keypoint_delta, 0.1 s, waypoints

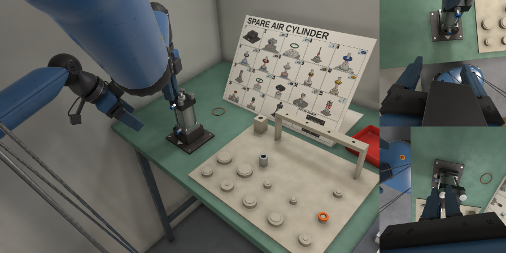R -126 458 746, 0 100 1, 46 -1 89, 15. L -237 476 678, 45 86 22, 45 0 -89, 80. Base. Camera 1431, -10 61 78, 99 15 0

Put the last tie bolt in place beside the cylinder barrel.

R500502500493500501510500500 L500500501 B500501500
